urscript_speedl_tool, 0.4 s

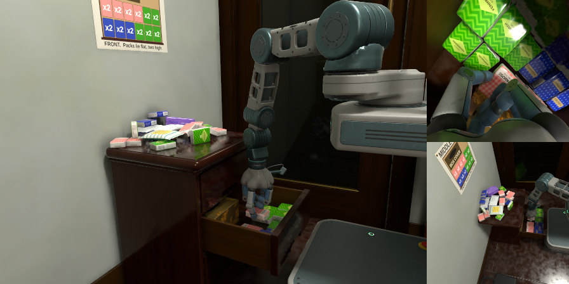R 134 470 946, 0 100 -1, -51 -1 -86, 38, tips 0 -28 158, -23 0 97, 0 29 158, 15 0 129. Base. Camera 793, -1 23 97, 100 4 0

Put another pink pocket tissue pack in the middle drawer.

speedl(in_tool([0.007, -0.002, 0.061, 0.00, 0.00, 0.00]), a=5)
rq_move(201)
set_thumb([0.000, 0.000, 0.000])
set_index([0.000, 0.000, 0.000])
set_middle([0.000, 0.000, 0.000])
set_ring([0.000, 0.000, 0.000])
set_base([0.000, 0.000, 0.000])
